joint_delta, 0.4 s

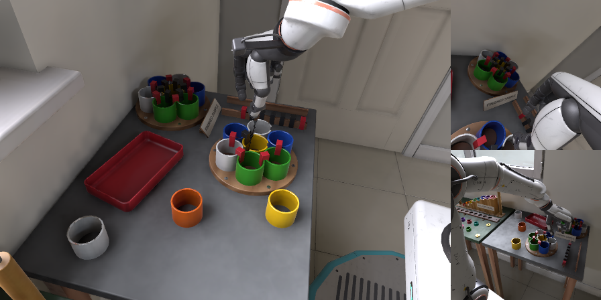R joints 0 -2 118 -58 50 62, 588 -99 105, 4 -5 -100, 67 -74 6, 23, tips 21 36 176, 21 98 178, 9 61 105, -14 58 94, -30 56 85. Torso joints 309. Base. Camera 432 476 493, 25 -70 -67, -93 -37 5

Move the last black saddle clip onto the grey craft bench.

R489439566603383362499t500501500i500499500m500500500r500500500l501499499 B500500500
